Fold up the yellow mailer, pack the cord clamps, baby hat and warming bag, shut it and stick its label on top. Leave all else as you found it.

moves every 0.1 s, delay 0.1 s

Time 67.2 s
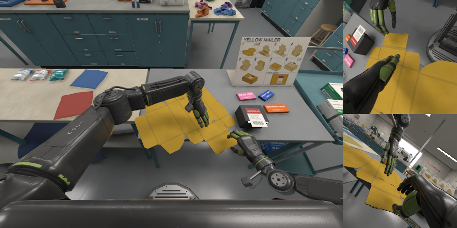C554 R570641311485585550476447582039t515520624i521574625m504574625r488575622l473577609e632561241 L521639344457589514414455525029t555396575i527357597m504347602r482355597l460378585e458575310 E500554

L498524499
L495519500
L495514501
L495513499
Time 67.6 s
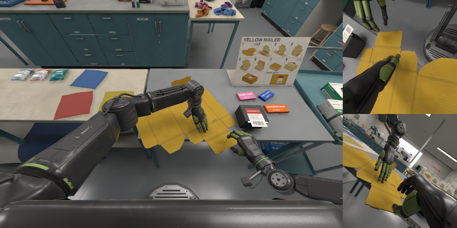C554 R570641311485585551476447582039t515520624i521574625m504574625r488575622l473577609e632561241 L521647344459590515415456529030t555396575i527357597m506345600r482355597l460378585e459579309 E500554

Lm498502503
Lm498502503
L499507498m498503504
Lm497505506
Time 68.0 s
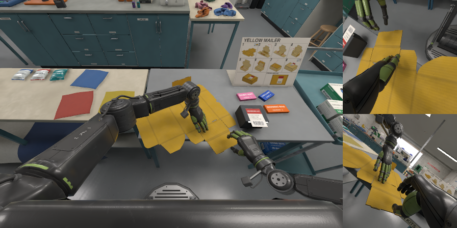C553 R571641312485585551476447582039t515520624i521574625m504574625r488575622l473577609e632562242 L521649345462592514413460529031t555396575i527357597m506343598r482355597l460378585e458580309 E500554

hold
Lm496505506
R500499500 Lm496505507
Lm496506507
Lm496506507
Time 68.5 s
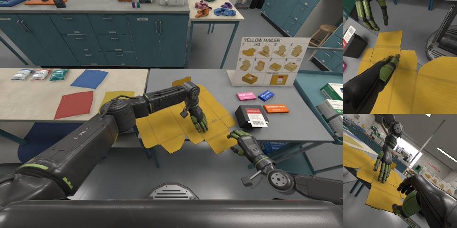C553 R571641312485585551476447582039t515520624i521574625m504574625r488575622l473577609e632561242 L521649345463592514413460530031t555396575i527357597m506344600r482355597l460378585e458580309 E500554

Lm495507507
Lm495506507
Lm495506507
R497499501501499500500 Lm495507507
R491498502501498502500 Lm495506506
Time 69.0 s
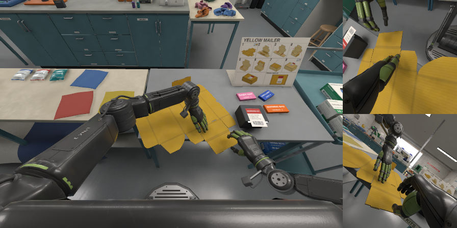C553 R571641312485585551476447581039t515520624i521574625m504574625r488575622l473577609e632562242 L521648345463592514413461530030t555396575i527357597m505345601r482355597l460378585e458580309 E500554

R483497503501496504500 Lm496506507
R475495504502493505500 Lm496507507
R468493505503492506500
R464490505504491508500e495520500
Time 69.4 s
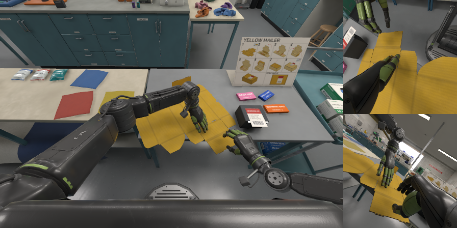C553 R562639313476582551473444578039t515520624i521574625m504574625r488575622l473577609e631566243 L521648345463592514413461530030t555396575i527357597m505346601r482355597l460378585e458580309 E500554

R461488504504490509500e494524495 Lm496507508
R460487504504490509500e492527494
R461484504505490509500e490528493 Lm495508509
R465483504506491508500e489529489
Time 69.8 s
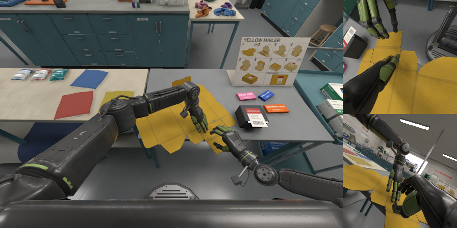C553 R545634315459575551470436571039t515520624i521574625m504574625r488575622l473577609e628578241 L521648345463592514413461530030t555396575i527357597m504346601r482355597l460378585e458580309 E500554

R471483504506492507500e487530485
R477484504505494506500e485530481
R486487505504497504500e483528477 Lm496508508
R495491506504500501500e481526474
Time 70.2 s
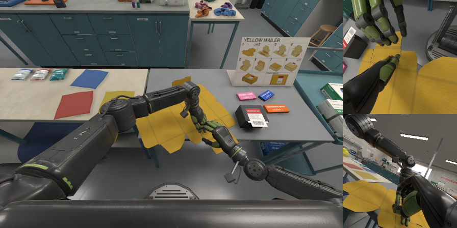C553 R533627317447567552470428562039t515520624i521574625m504574625r488575622l473577609e621590233 L521648345463592514413461530030t555396575i527357597m504346601r482355597l460378585e458580309 E500554

R504495506503502499500e480523471
R513499505501504497500e479520468
R521504504499506496500e479516467
R528509502498508494500 Lm496508509
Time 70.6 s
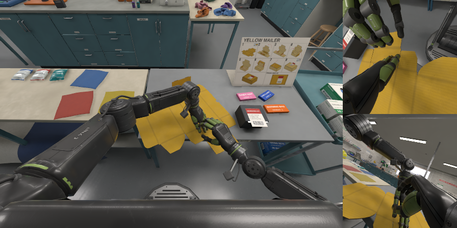C553 R537626319451567555470427561039t515520624i521574625m504574625r488575622l473577609e613599220 L521648345463592514413461530030t555396575i527357597m504346601r482355597l460378585e458580309 E500554

R533513500496509492500
R536515497495510492500e478506468 Lm496509509
R538517493494510492500 Lm496508508
R538517491493510492500
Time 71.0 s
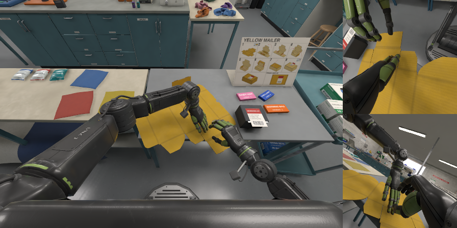C553 R552633319466575557471434570039t515520624i521574625m504574625r488575622l473577609e605601206 L521648345463592514413461530030t555396575i527357597m504346602r482355597l460378585e458580309 E500554

R535515490493509493500 Lm497508508
R530513490494508494500
R523510491495506495500
R516507493496505496500
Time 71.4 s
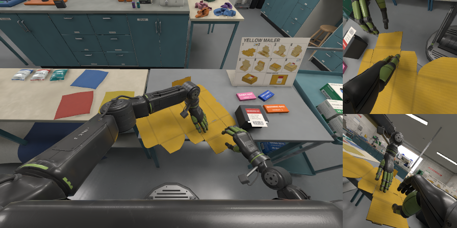C553 R567639314481583553475444579039t515520624i521574625m504574625r488575622l473577609e599600198 L521648345463592514413461530030t555396575i527357597m504346602r482355597l460378585e458580309 E500554

R509503496
R503501499499501499500
hold
Lm497509509
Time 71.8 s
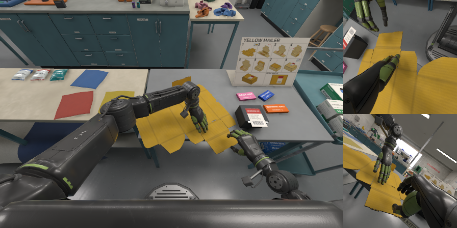C553 R571641312485585551476447581039t515520624i521574625m504574625r488575622l473577609e597601196 L521648345463592514413461530030t555396575i527357597m504346602r482355597l460378585e458580309 E500554

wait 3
R499500501 Lm498509509
R499500502
hold
hold
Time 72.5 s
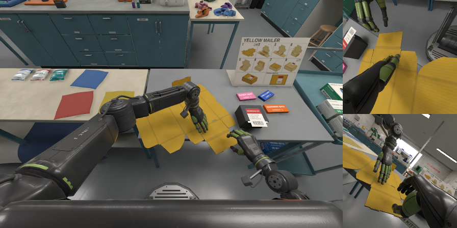C553 R571641312485585551476447581039t515520624i521574625m504574625r488575622l473577609e597601196 L521648345463592514413461530029t555396575i527357597m504347602r482355597l460378585e458580309 E500554

R499502501
R499517501
R499532502
R497534506
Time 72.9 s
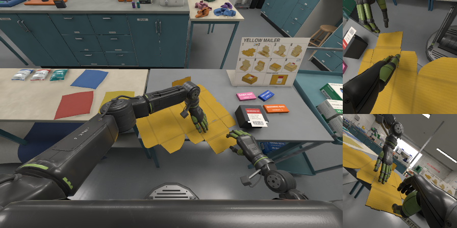C553 R570646313485585551476447581039t515520624i521574625m504574625r488575622l473577609e599601199 L521648345463592514413461530029t555396575i527357597m504347602r482355597l460378585e458580309 E500554

R495527510
R492514515
R490500517
R492485514 Lm497508509
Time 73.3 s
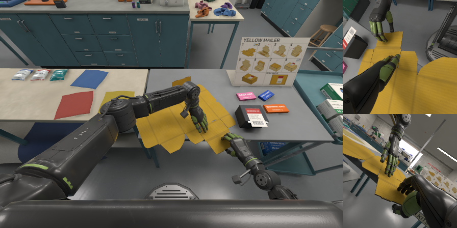C553 R568655317485585551476447581040t515519624i521574625m504574625r488575622l473577609e597606205 L521648345463592514413461530029t555396575i527357597m505347602r482355597l460378585e458580309 E500554

R494474511
R494469511
R492467515499500500500
R489472522497500499500t500503500 Lm497508508
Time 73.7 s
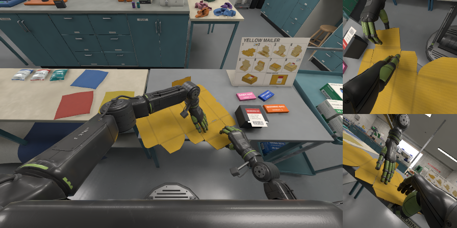C553 R565645322485585551476447582041t515518624i521574625m504574625r488575622l473577609e588613206 L521648345463592514413461530030t555396575i527357597m504346602r482355597l460378585e458580309 E500554

R486480528495499498500
R483490532493499498500
R483499533492500498500t501506500 L497505499
R486505527493500498500t501507500 L500492498
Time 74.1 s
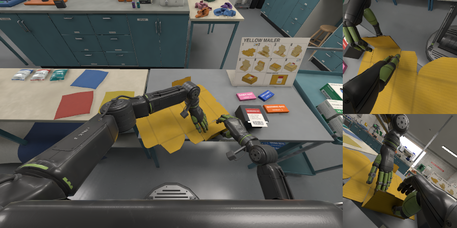C553 R560639334487589543475455586043t514516624i521574625m504574625r488575622l473577609e579622223 L521648345463592514413461530030t555396575i527357597m504347602r482355597l460378585e458580309 E500554

R490508519495500498500t502507500 L501477498
R493509512497500498500 L490466502m500505506
R494508507497500499500 L475462506501499503500m502497497e476480511
R493510506496500499500 L459469512500496500500m503495495e463484510
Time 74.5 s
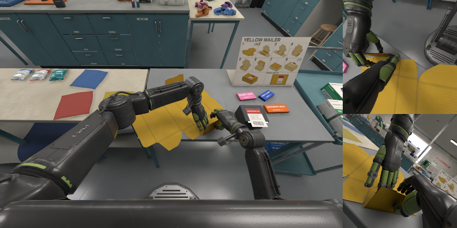C554 R556643340489593536474462589037t515522625i521574625m504574625r488575622l473577609e575624230 L518638344458590514415456529026t555396575i527357597m502353609r482355597l460378585e453574311 E500554

R493511508496500499500t500498500 L451479516500493498500m502496495
R494513509496500498500t500497500 L449486519500492496500
R496514507497500499500 L449489519499491496500m500496495
R497511506 L448490518499491496500
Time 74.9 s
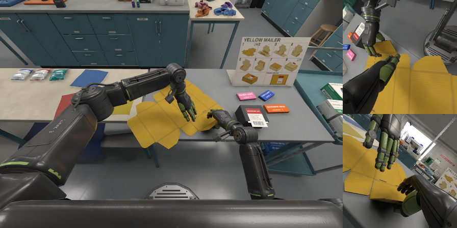C554 R554648344491595530473468591039t515520625i521574625m504574625r488575622l473577609e574625235 L499630352461591511411460520027t555396575i527357597m504351608r482355597l460378585e434572312 E500554

R498506502499500499500 L448489518499491496500
R503486491496500498500t500499499 L448489518499490496500
R510466478492499498500 L448490519499490496500e469492493
R513455473489499497500t499500500 L448490519499491496500
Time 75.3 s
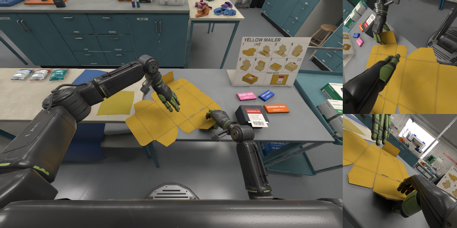C554 R555646342492596526473473592040t515519624i521574625m504574625r488575622l473577609e576625236 L477626359466594504406466508027t555396575i527357597m504351607r482355597l460378585e419570308 E500554

R512456474486499496500i500501500r500498500l500499500 L449489519500491496500
R508466476488496496500t500506500i500498500m500499500e519492519 L449490518500491496500
R504478476492492497500t500503500m500497500r500497500l500497500e517493508 L452491517499492496500
R501490475496489498500t501510499i500496500e515494494 L470494510500495498500
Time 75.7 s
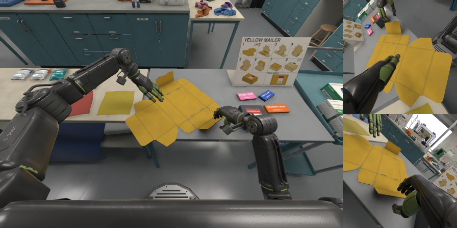C554 R560631331497600509468490594037t515522624i521573625m504574625r488574622l473576609e585622241 L455622367472596499404472495027t555396575i527357597m504351607r482355597l460378585e409567305 E500554

R499497477499488500500t500500501i500499500 L490497503
R500500485501492501500t501509499i500496500m500498500 L500498499
R501500494501497500500t500496500i500501500m500500501 L502498499500500500500
L501499499
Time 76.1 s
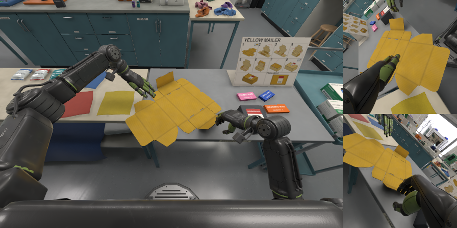C554 R560629324496600508456491589027t516528624i521569625m504571625r488572622l473574609e588620236 L450621369473596498404473492027t555396575i527357597m504351607r482355597l460378585e408567305 E500554

R499499500
Rm500500499
hold
R500499498
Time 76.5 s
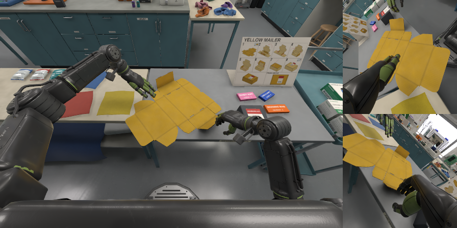C554 R560629324497600508456492589034t515522624i521572625m504571625r488572622l473574609e588620236 L450621369473596498404473492027t555396575i527357597m504351607r482355597l460378585e408567305 E500554

R500499497
hold
hold
hold
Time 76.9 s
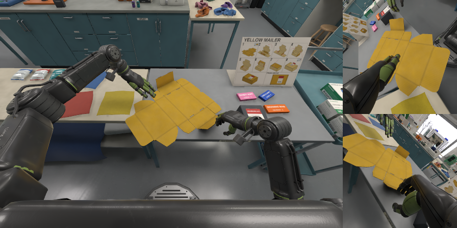C554 R560629323497600508456492589034t515522624i521572625m504571625r488572622l473574609e588620236 L450621369473596498404473492027t555396575i527357597m504351607r482355597l460378585e408567305 E500554

R500502505506497504500t500502500
R500505511512493508500t500507499i500497500m500499500r500499500
R499506514514491509500t500502500i500499500m500500501
R499506514515492509500t500507499i500497500m500498500l500499500
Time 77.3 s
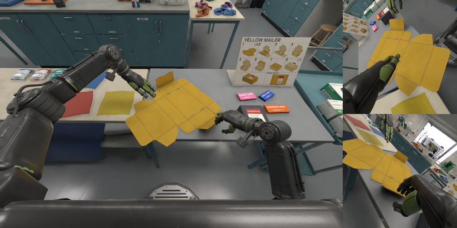C554 R559631328486597520449476583029t515526624i521570625m504571625r488571622l473574609e588620232 L450621369473596498404473492027t555396575i527357597m504351607r482355597l460378585e408567305 E500554

R499508515514493509500t500497501i500500501m500499500
R498510514513494508500t500497501r500499500l500498500
R495513514510496505500m500499500l500499500
R492518514506497503500t499500500i500498499m500500501r500498500l500498500
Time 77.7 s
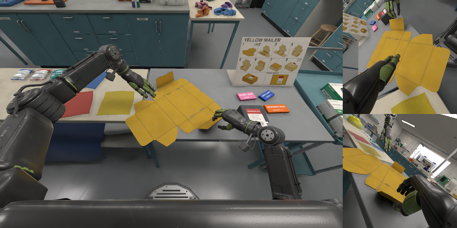C554 R557636335473590535446456572030t515525624i521570626m504570625r488570622l472572609e586621230 L450621369473596498404473492027t555396575i527357597m504351607r482355597l460378585e408567305 E500554

R490521514t500501500m500499500e487506511
R490521512i500499500m500499500
R493513507
Rm500499500
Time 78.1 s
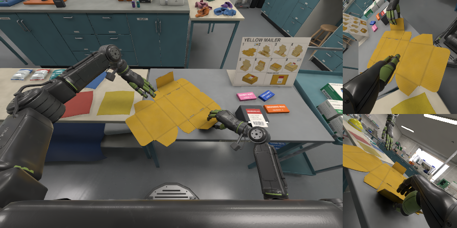C554 R553644340471589536445454570028t515525624i521568626m504569625r488569622l472571609e582623234 L450621369473596498404473492027t555396575i527357597m504351607r482355597l460378585e409567304 E500554

hold
Ri500499500r500497500l500497500
Rt500507498i500495499m500498499
Rt500503500i500497500m500497500
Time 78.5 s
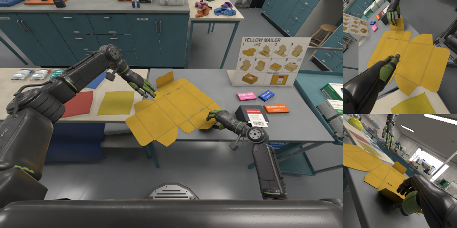C554 R553644340472589536445454570025t515527624i521567625m504568625r488567622l472569609e582623234 L450621369473596498404473492027t555396575i527357597m504351607r482355597l460378585e408567305 E500554

Rt501508498i500496499m500498499
Rt501514496i500493498m500496499
Rt500498500i500501500m500500501
Rt499496502i500501501m500498501r500497500l500497500
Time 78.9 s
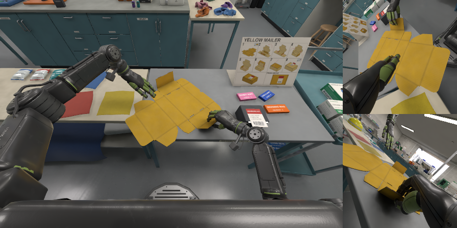C554 R553644340472589536445454570011t516537622i521561624m504564625r488566622l472568609e582623234 L450621369473596498404473492027t555396575i527357597m504351607r482355597l460378585e408567305 E500554

Rt500498501i500500501m499500500
Rt501513496i500492498m500496498
Rt500498501i501500500m500499500
Rt500502500i500499500m500498500r500495500l500495500
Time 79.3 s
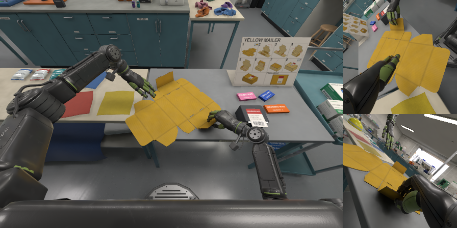C554 R553644340472589536445454570007t516538622i521559624m504562624r488563622l472565609e582623234 L450621369473596498404473492027t555396575i527357597m504351607r482355597l460378585e408567305 E500554

Rt501509497i500495498m500497499r500497500l500497500
Rt503523490i499487495m500493497
Rt503521491i499489496m501494498r500497500l500497500
Rt501512495i499491497
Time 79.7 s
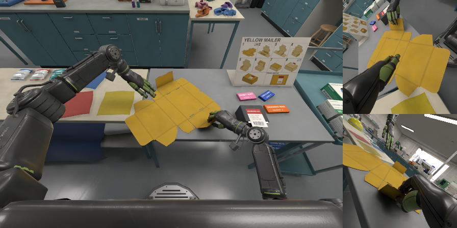C554 R553644340471589536445454570000t516544620i521557623m504558623r488559622l472561609e582623234 L450621369473596498404473492027t555396575i527357597m504351607r482355597l460378585e408567305 E500554

Rt501511496r500497500l500497500
Rt502514494i500488496m500496499r500495498l501498500
Rt502517492m500495499
Rt502519491i500486495m500494498l500498500
Rt502520491l500498500
Rt502521490m500494498l500498500
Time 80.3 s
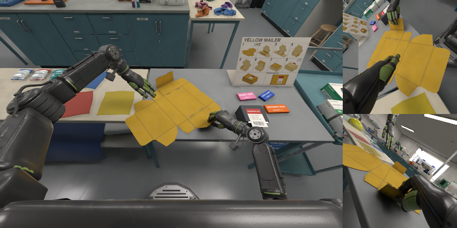C554 R553644340471589536445454570000t516543621i522556624m504557624r487557622l472557609e582623234 L450621369473596498404473492027t555396575i527357597m504351607r482355597l460378585e408567305 E500554

Ri498486494
Ri498485494
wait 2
R506498502498493498500
R511496505497486496500
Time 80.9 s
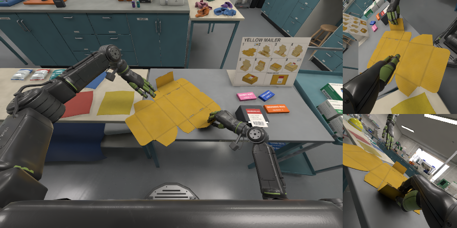C554 R553644340471589536444454569000t516543622i522555625m504556624r487556621l472556609e584622236 L450621369473596498404473492027t555396575i527357597m504351607r482355597l460378585e408567305 E500554

R513495507496484495500t502523489i498484493m500493497r500498500l500498500
R511495507495484494500
R509495508494485493500m500494498r500498499
R507496508494486491500t502522489i499482492r500497499l500498500
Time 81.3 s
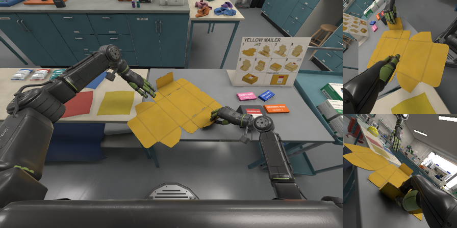C554 R558643343471593523426463557000t517543622i521556625m504555624r488554621l472554609e593616249 L450621369473596498404473492027t555396575i527357597m504351607r482355597l460378585e408567304 E500554

R504496509494486490500
R502496510495486490500
R501497511495486490500
R499497512496486489500t500522489m500498499r500499500l500501500
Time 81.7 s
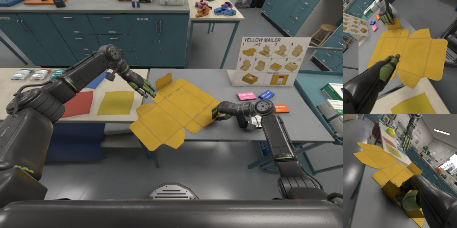C554 R561642347481598510412479543000t518543622i522557625m504553624r488551620l472552609e596610264 L450621369473596498404473492027t555396575i527357597m504351607r482355597l460378585e408567304 E500554

R497497513497486489500
R496498514497486489500
R495498514497486489500
R495498514498486490500t498522489r501499500
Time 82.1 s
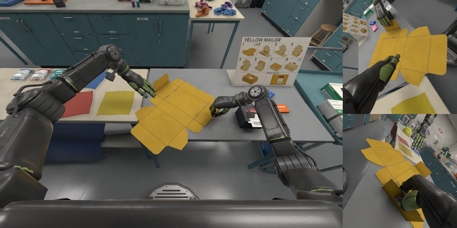C554 R561642353495600501403495524000t519543622i522557625m504552623r488551620l472553609e593603279 L450621369473596498404473492027t555396575i527357597m504351607r482355597l460378585e408567304 E500554

R497498514499487494500
R498498513500488497500
R498498513501488498500
R498498512501488499500
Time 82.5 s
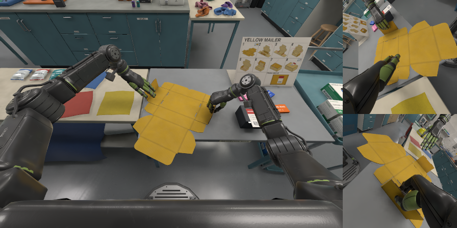C554 R560641359503600500400503506000t518543622i522557625m504553624r488550620l472553609e588597289 L450621369473596498404473492027t555396575i527357597m504351607r482355597l460378585e408567304 E500554

R499498507
R499499501500497499500
hold
R500499498500500500500t497522489i498481491m501498499l500499500
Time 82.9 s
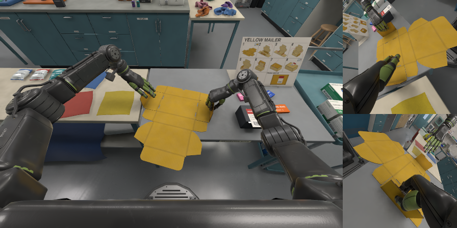C554 R559641362504600500400504497000t518543622i522557625m504553624r489550620l472553609e586594293 L450621369473596498404473492027t555396575i527357597m504351607r482355597l460378585e408567304 E500554

R501499498500500500500
R502499498500495500500
R503499497500490500500
R502499497501488500500
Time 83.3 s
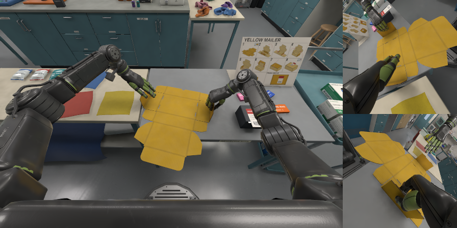C554 R560641361503600500400503492000t516543622i519557625m505553624r489550620l472552609e586593294 L450621369473596498404473492027t555396575i527357597m504351607r482355597l460378585e408567304 E500554

R502499496501488499500
R503499495500488499500
R503499496500489499500
R502499497500493500500
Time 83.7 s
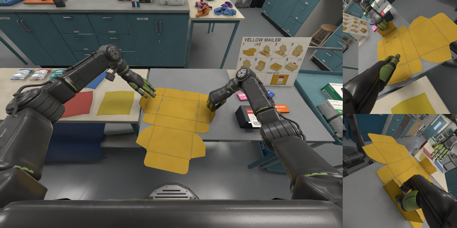C554 R561641360503600501403503475000t516543622i519557625m505553624r489550620l472552609e584590297 L450621369473596498404473492027t555396575i527357597m504351607r482355597l460378585e408567304 E500554

hold
hold
hold
L509520503500498499500
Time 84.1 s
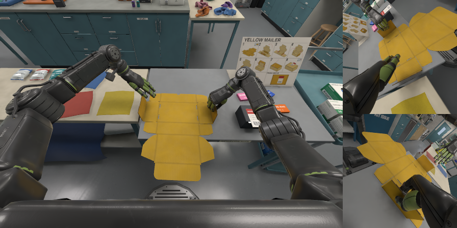C554 R561641360503600501404503471000t516543622i519557625m505553624r489550620l472552609e584590297 L450621369473596498404473492027t555396575i527357597m504351607r482355597l460378585e408567304 E500554

L517541507500496499500
L517553506500496499500
L512551505
L505546502501499499500
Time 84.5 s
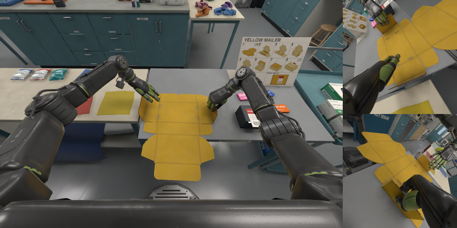C554 R561641360503600501404503471000t516543622i519557625m505553624r489550620l472552609e584590297 L455639372474597496404474488027t555396575i527357597m504351607r482355597l460378585e418576305 E500554

L500537499
Rt498521490i500480491l500501500 L497525498
L496515498
Ri497481491m500499499 L495513497m500498497
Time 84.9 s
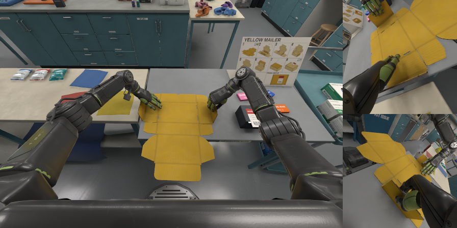C554 R561641360503600501404503472000t520542623i526556625m505552623r489550620l472553609e584590297 L456652372476597497404476487029t555396575i527357597m505348604r482355597l460378585e422581305 E500554

Rt492524488i492486494m500498499 L495514497m499499498
Lm499500499
Ri496483492l500499500 L498509497
L499507497498500505500m498502502
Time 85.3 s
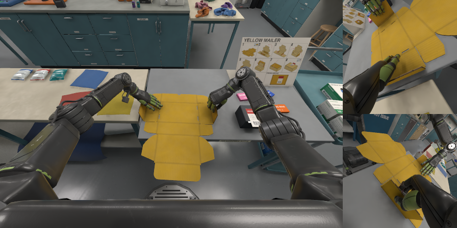C554 R562641361503600501404503472000t518543622i523557625m505552623r489550620l472553609e584590298 L454655373479598499403479487031t555396575i527357597m506343597r482355597l460378585e422582305 E500554

L500506497m498503503
R499499499500500500500t496516493i497486494 L500506497m497503503
R495499499500506499500t498506498i499495499m500499500 L499507497m497504503
R491500500500513498500t500499500i501501500m500501500r500501500l500502500 L499508497
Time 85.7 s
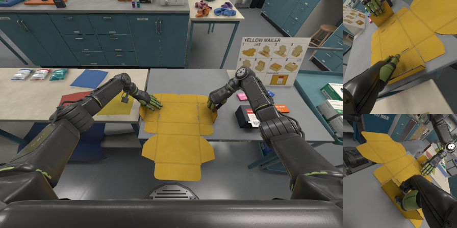C554 R561641360503600501404503473000t518542623i522557625m505552623r489550620l472552609e584591297 L454655373480598499403480487032t555396575i527357597m506342597r482355597l460378585e423582305 E500554

R489501501500516499500t500498500i501503500m500502500r500503500l500503500 Lm497504503
R489501501500516499500t500501500i500501500m500500499r500501500l500501500 Lm497508508
R489500501500514500500t500500499i500502500m500502500r500502500l500502500 L499506497m496508509r500501502
R489500500500510502500t499495499i500505500m500506500r500508501l500507500 Lm496508510
